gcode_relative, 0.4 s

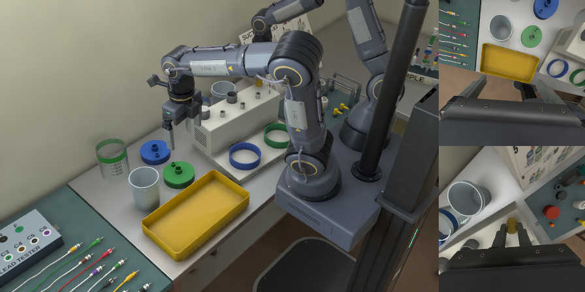R 510 -139 188, 0 0 -100, -52 -85 0, 23. L 350 379 317, 0 0 -100, 17 -99 0, 110. Base. Camera -383 999 1121, 52 -54 -66, -72 -70 0

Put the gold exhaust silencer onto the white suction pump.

T1 G91 G1 X0.0 Y0.0 Z0.0 A0.0 B0.0 C-45.7 S18.3
